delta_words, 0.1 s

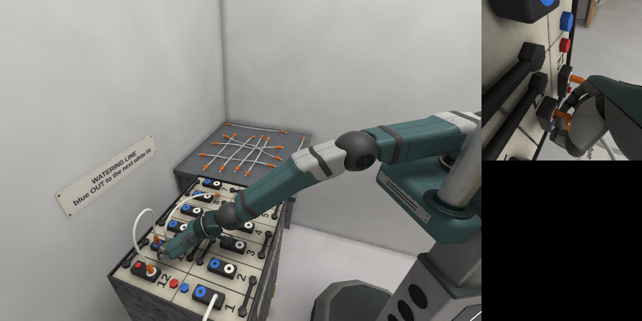R -233 588 447, -69 54 49, -58 1 -82, 1, tips 17 35 106, 18 57 109, 6 46 63. Base. Camera 1479, 0 54 84, 100 1 0

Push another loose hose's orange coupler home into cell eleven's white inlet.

R right 1 down 1 tipaway 0 close 1t499500500i500499500m500500500 B500500500
